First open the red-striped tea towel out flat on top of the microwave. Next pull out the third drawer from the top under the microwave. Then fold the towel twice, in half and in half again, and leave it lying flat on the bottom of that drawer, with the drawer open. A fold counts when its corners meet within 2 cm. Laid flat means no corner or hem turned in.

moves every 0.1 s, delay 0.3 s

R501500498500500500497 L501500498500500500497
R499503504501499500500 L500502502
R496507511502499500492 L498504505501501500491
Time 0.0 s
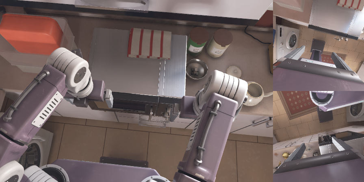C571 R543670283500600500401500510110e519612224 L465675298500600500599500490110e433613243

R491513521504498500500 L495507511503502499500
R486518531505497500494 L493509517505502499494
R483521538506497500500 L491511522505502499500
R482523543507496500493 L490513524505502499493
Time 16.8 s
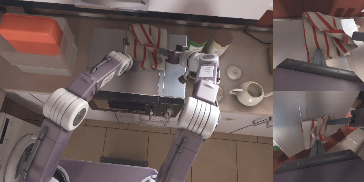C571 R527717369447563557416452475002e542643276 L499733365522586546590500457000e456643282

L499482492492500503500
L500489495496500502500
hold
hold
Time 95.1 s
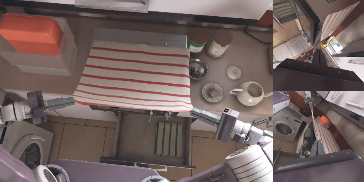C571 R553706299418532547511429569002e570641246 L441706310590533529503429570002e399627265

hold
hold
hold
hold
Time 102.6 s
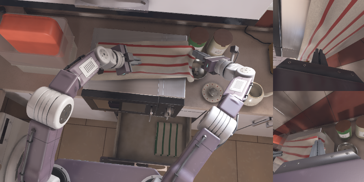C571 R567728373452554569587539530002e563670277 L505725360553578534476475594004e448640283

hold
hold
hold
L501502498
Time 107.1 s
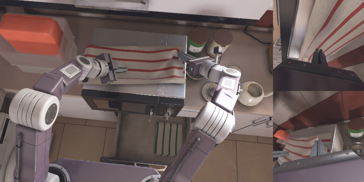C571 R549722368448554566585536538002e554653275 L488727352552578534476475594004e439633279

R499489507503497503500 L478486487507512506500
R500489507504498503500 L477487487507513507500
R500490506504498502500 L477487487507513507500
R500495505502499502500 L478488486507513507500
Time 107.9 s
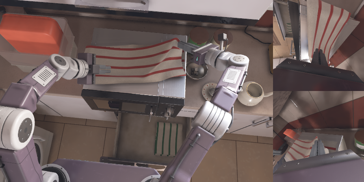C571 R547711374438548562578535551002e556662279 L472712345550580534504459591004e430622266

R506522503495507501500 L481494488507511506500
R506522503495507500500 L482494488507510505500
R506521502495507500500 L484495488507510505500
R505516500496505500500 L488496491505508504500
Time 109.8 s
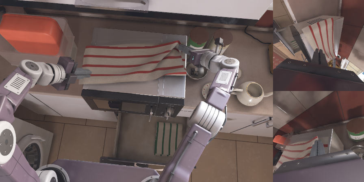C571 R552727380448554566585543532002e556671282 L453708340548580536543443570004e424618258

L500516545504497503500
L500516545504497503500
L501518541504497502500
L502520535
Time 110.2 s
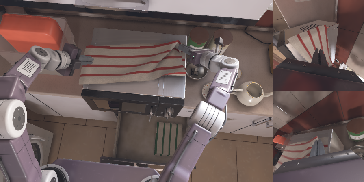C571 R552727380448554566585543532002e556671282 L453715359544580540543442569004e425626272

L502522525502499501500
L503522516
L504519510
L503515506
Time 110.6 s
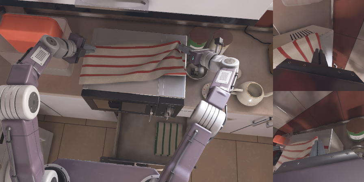C571 R552727380448554566585543532002e556671282 L453723376541580544542441569004e426637285

R500500496 L502509502
hold
hold
hold
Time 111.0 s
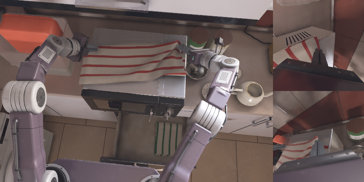C571 R552727380448554566585543532002e556670281 L454730381541580544543441568004e426645291

hold
hold
L501499497
hold
hold
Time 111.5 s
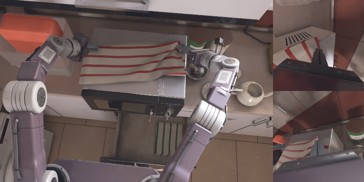C571 R552727380448554566585543532002e556670281 L454731381541580545542440568004e426646292

hold
L501501497
L501502497
L501503498
L501504498
L501504497
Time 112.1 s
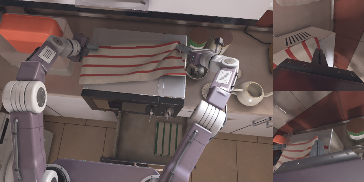C571 R552727380448554566585543532002e556670281 L454731381541580545542440568004e426646292

L501504497500499500500
L501500497500500500500
hold
hold
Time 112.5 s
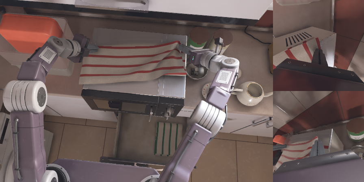C571 R552727380448554566585543532002e556670281 L454732381541580545542440568003e426646292

hold
hold
hold
R499495491500499500500 L502501498500499500500
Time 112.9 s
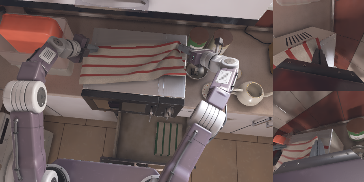C571 R552727380448554566585543532002e556671281 L454732381541580545542440568003e426646292

R498490484500497500500 L502502498
R498486479501493499500
R497484476502489498500 L501502497
R495482474503487498500
R494480473504486497500
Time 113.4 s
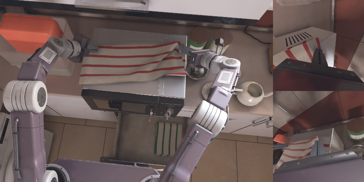C571 R551726378447554566584542533002e556667280 L454732381540580545542440568003e427646292

R492480474506485496500
R490479475508485495500
R489479475510485495500
R489480476510485495500
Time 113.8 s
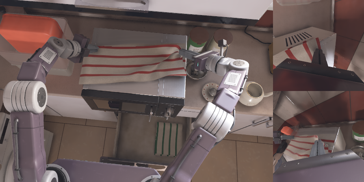C571 R550717368439554558579537549002e558660277 L454732381540580545542440568003e426646292

R489482477510486496500
R489484477511486496500
R489487477512487495500
R490491477512487495500
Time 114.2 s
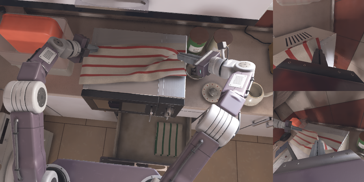C571 R546710359432552552570525567002e557652273 L454732381540580545542440568003e426646292

R490493477512488496500
R489494477513488496500
R489495478513488495500
R490495478513489495500
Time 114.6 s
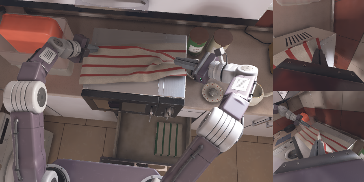C571 R540703349426548546556506583002e556645269 L454732381540580545542440568003e426646292

R491495479512489496500
R492496481511490497500
R494497486508493498500
R496498490505495499500
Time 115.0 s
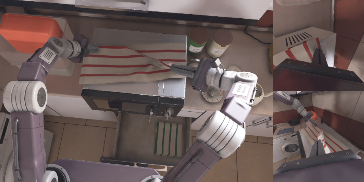C571 R535701340422545543541485590002e554640265 L454732381540580545542440568003e426646292

R498499494503497499500
hold
hold
hold
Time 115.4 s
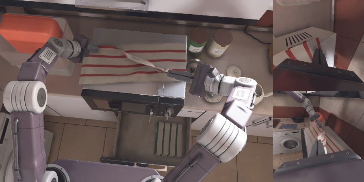C571 R532699335419543540531473591002e553637263 L454732381540580545542440568003e426646292

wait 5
R504501503497502501500
R508502508494505502500
R512503513491508503500
R514504517489510504500
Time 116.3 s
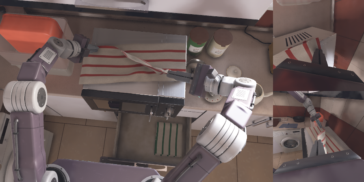C571 R532699334419543540530472591002e553637263 L454732381540580545542440568003e426646292

R515507519487511504500
R515509520487511505500
R515511521487511505500
R514513521487512505500
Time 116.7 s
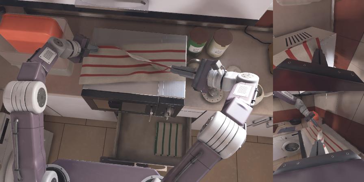C571 R537700341421545542541487590002e555641265 L454732381540580545542440568003e426646292

R513514521487513505500
R512515520488513506500
R511516521489513506500
R511517522490513505500
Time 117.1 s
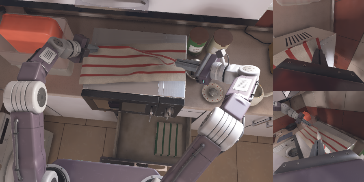C571 R542705349424548544553506584002e557649270 L454732381540580545542440568003e426646292

R510518521490514504500
R510518521491514504500
R509518520492514503500
R508518520493514503500
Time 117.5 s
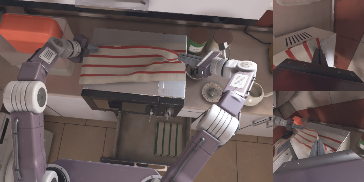C571 R547712360430551550568527569002e559658275 L454732381540580545542440568003e426646292

R508516518495513503500
R507515516497512503500
R506514515498511503500
R505513514499511502500
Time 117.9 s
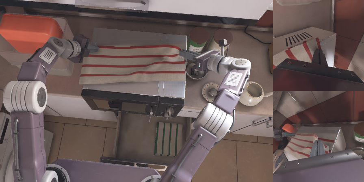C571 R551720369437553557578538550002e559666278 L454732381540580545542440568003e426646292

R505511511500509501500
R505509508500507501500
R503506503
R501503499500502500500
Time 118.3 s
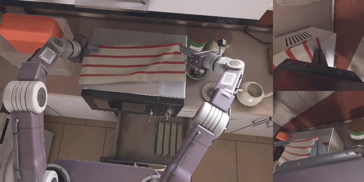C571 R553726377445553565583542536002e558670280 L454732381540580545542440568003e426646292

R500500497500501500500
hold
hold
R500500498
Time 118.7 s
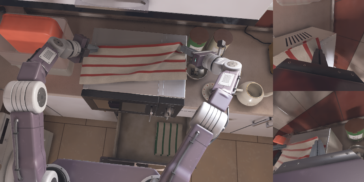C571 R554728379448552567584543532002e558671281 L454732381540580545542440568003e426646292

hold
hold
hold
hold
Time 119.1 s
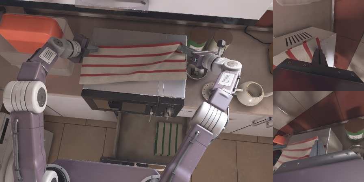C571 R554728379448553567584543532002e557671281 L454732381540580545542440568003e426646292

R502498495500500500524
R504496493501500499500
R508494490
R511492487
R513491485
R513490484500499500503
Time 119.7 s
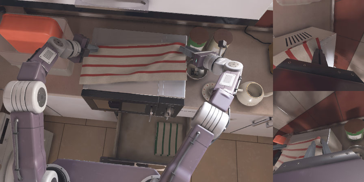C571 R555726378448552568585542532026e558670280 L454732381540580545542440568003e426646292

R512487482501497497500
R510483480503494494505
R508479478505490491500
R506478477505488489504
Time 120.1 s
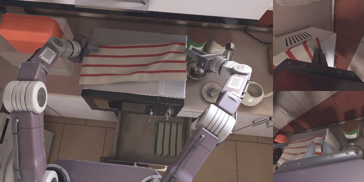C571 R560723373448552568585542533029e560665277 L454732381540580545542440568003e426646292

R505479479505488489500
R504481481505489490500
R503486485504491493500
R503491489503494495500
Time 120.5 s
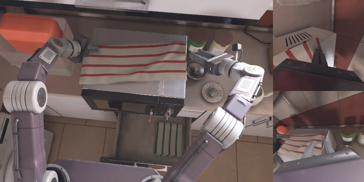C571 R564715365447555564584529545038e562658273 L454732381540580545542440568003e426646292

R502495494
R500499497500499500503
hold
hold
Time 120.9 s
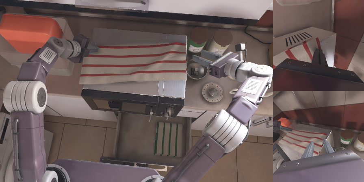C571 R565708359446558561580515558038e562653270 L454732381540580545542440568003e426646292

R500500498500500500500
hold
hold
hold
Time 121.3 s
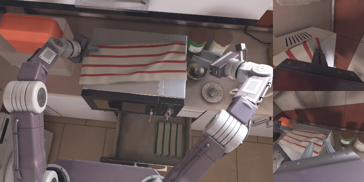C571 R565708359445558560580515558041e562653270 L454732381540580545542440568003e426646292

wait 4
R500499494501499498500 L501495496500504501507
R499497491503497497504 L501488495500508503517
R499495486504495495500 L501480494502512506500
R499495482505494494500 L502477492503515508510
R497496479506494494500 L506482491504516508500
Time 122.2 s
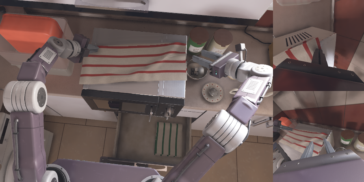C571 R565708358445558560580514559041e562652269 L454732380541580544544440567004e426646292

R495499477506494494504 L510490492504517507508
R494501477506494494500 L512496492505518507500
R494501478505493494500 L512498492505518507507
R494501477505493494500 L513498491505517507500
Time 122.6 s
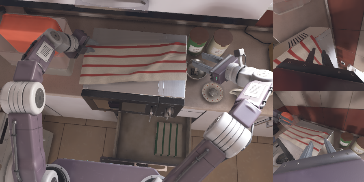C571 R564706352446558561576503565045e560645265 L455724379541582539562443554027e427643290

R494501477506493494504 L513498491505517506507
R493501477506493494500 L512498491506518506500
R493501477506493494500 L511498491506518506508
R493501477505494494500 L512498491506517505500
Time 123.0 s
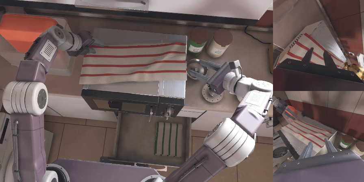C571 R561706343446558561569490571049e558638260 L459722376542584534579448532042e429644290

R494502477505494494503 L512498492506517505507
R494502477506493494500 L512498492506517506500
R494501478506493494500 L512498491506517506507
R494501478505493494500 L513498491507518505500
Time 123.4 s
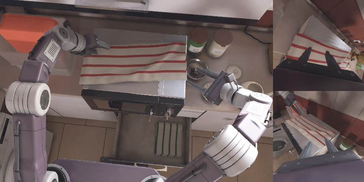C571 R557706334446557561561477576053e555633254 L464722373543585530588453505057e430643290

R494501477505494494504 L512498492507518505507
R494501477506494494500 L512498492506517505500
R494501477506493494500 L512498491506517504508
R494502478506493494500 L512498491507518504500
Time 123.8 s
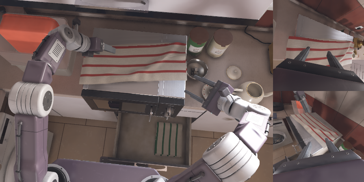C571 R554707325445557561551465579056e553629250 L469721371544586527590462478071e433643289

R494501478506494494504 L512498492507518504507
R494501478505494494500 L512498492507517504500
R494501477505493494500 L512498491507517504507
R493502477506493494500 L511498491507517504500
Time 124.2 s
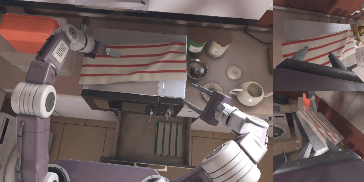C571 R551707316445557562540453579060e551625245 L473720368545586524582471451086e434643289

R494502478506494495503 L512498492507517504507
R494501478506494495500 L512499492507518504500
R495501479505494495500 L512501492507518504503
R496501484504495496500 L514508494506517504500
